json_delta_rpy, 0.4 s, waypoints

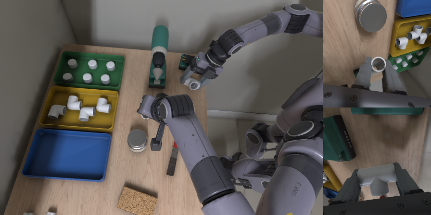R 429 212 62, 18 43 -89, -63 -64 -44, 64. L 410 444 145, 51 -1 -86, 74 52 43, 25. Camera 174 639 757, 31 -35 -88, -66 -75 6

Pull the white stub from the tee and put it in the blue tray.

{"right": {"position": {"x": -0.7, "y": -1.9, "z": -5.6}, "rotation": {"roll": -4.6, "pitch": -7.0, "yaw": 16.0}, "grip": 0.58}, "left": {"position": {"x": 25.1, "y": 90.2, "z": -16.7}, "rotation": {"roll": -11.7, "pitch": -3.4, "yaw": 13.3}, "grip": 0.00}}
